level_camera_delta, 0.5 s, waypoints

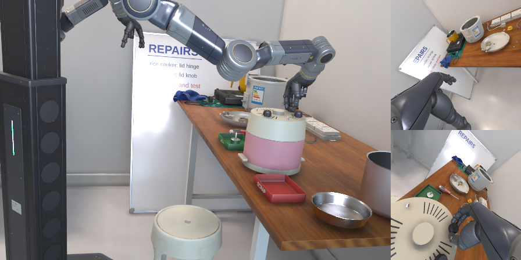R 362 251 1259, 0 100 0, -14 0 99, 20, tips 15 29 124, 24 65 125, 6 64 125, -10 43 56, -22 41 51. L -265 112 1634, 0 100 0, -55 0 -83, 96, tips 15 12 123, 23 -106 124, 6 -106 125, -10 -40 66, -21 -39 60. Base. Camera 460, 2 28 96, 100 -9 0

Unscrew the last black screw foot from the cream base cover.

R499496500499586501509t500495500i500505500m500504500r500500500l501499500 L500500500t500500500i500500500m500500500r500500500l500500500 B500500500
